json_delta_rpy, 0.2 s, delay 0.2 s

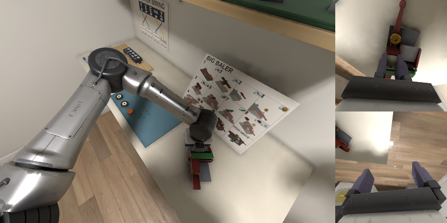R 317 -317 318, 0 0 -100, 0 -100 0, 94. L 448 57 82, -1 0 -100, 55 -83 -1, 21. Base. Head 34 54. Camera 221 41 598, 49 33 -81, 55 -83 0

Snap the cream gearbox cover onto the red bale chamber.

{"left": {"grip": 0.39}}
